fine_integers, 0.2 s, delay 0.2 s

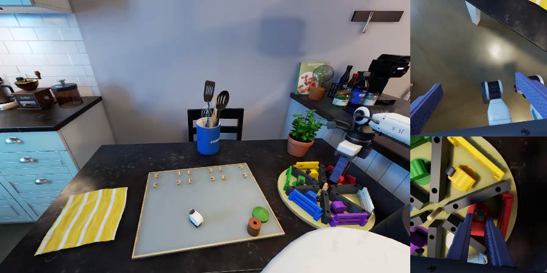R 147 -756 59, 0 0 -100, -18 -98 0, 21. L 396 194 200, 0 0 -100, 0 -100 0, 128. Base. Head -42 31. Camera 137 -60 526, 64 -57 -51, -67 -74 0
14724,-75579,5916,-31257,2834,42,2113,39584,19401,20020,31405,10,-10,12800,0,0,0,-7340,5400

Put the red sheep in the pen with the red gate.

14769,-75591,5623,-31244,2854,22,14,39586,19408,20022,31406,9,-9,12800,0,0,0,-7335,5401
